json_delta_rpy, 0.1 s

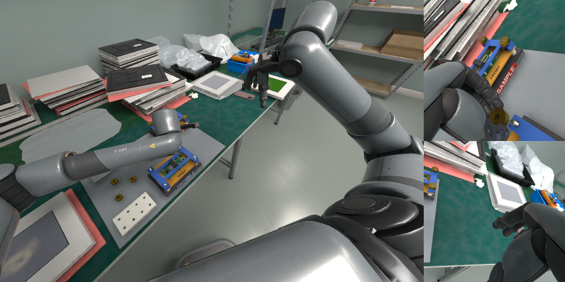R 504 -291 334, 0 0 -100, 100 0 0, 96, tips 17 -13 122, 29 106 123, 6 107 125, -18 107 121. L 568 7 128, 0 1 -100, -100 -6 0, 20, tips 16 -26 124, 25 -64 125, 6 -62 125, -14 -43 56. Base. Camera 125 -23 596, 63 -19 -75, -29 -96 0

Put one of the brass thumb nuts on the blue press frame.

{"left": {"position": {"x": 0.1, "y": -1.8, "z": -2.3}, "grip": 0.05}}
